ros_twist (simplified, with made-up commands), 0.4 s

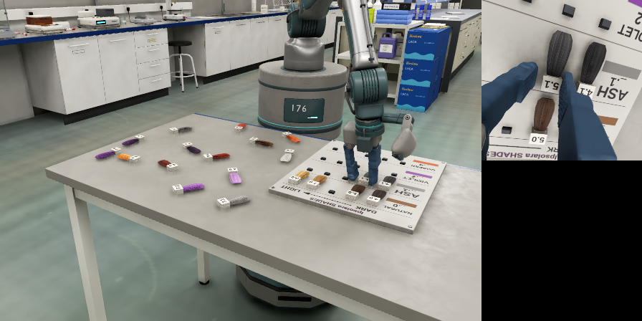R 659 131 29, -9 16 -98, 53 84 9, 34. Base. Camera 1616 -144 478, -92 -6 -39, -6 100 0

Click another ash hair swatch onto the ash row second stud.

twist: {linear: {x: 0.001, y: -0.001, z: 0.024}, angular: {x: 0.00, y: 0.00, z: 0.00}}
gripper: {position: 0.035}
cmd_vel: {linear: {x: 0.000, y: 0.000}, angular: {z: 0.000}}
